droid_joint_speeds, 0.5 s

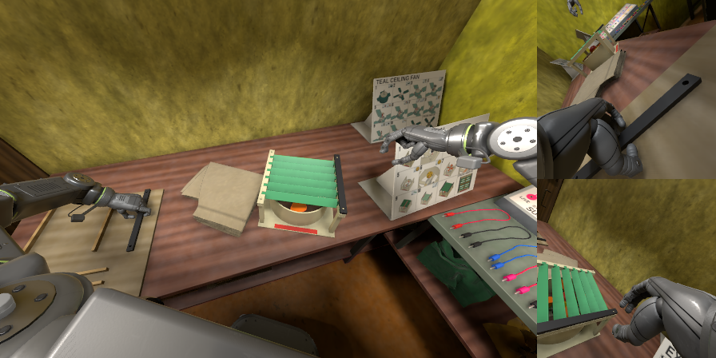R joints 70 62 -61 102 99 -49 -10, 557 -194 1090, 13 31 -94, 68 66 31, 25, tips 13 20 104, 20 58 105, 6 58 105, -9 34 55, -18 33 50. L joints 61 82 -105 60 155 -62 -119, 350 552 811, 0 0 -100, -41 91 0, 18, tips 14 -18 91, 14 -60 91, 5 -37 62, -8 -34 55, -18 -33 50. Torso joints 745. Base. Head 14 49. Camera 129 20 1413, 64 16 -75, 25 -97 0

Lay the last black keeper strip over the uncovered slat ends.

[0.00, 0.00, 0.00, 0.00, 0.00, 0.00, 0.00, 0.68, 0.000, 0.000, 0.000, 0.000, 0.000, 0.000, 0.000, 0.000, 0.000, 0.000, 0.000, 0.000, 0.000, 0.000, 0.000, -0.03, -0.03, 0.00, -0.03, 0.03, 0.01, -0.03, 0.78, 0.000, 0.000, 0.000, 0.000, 0.000, 0.000, 0.000, 0.000, 0.000, 0.000, 0.000, 0.000, 0.000, 0.000, 0.000, 0.000, 0.000, 0.000, 0.000, 0.00, 0.00]
